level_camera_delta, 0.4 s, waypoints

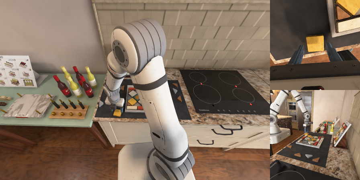R -125 647 387, 0 100 1, 98 0 -18, 58. Base. Camera 1603, 0 75 66, 100 0 0

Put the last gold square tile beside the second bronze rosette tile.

R501524500
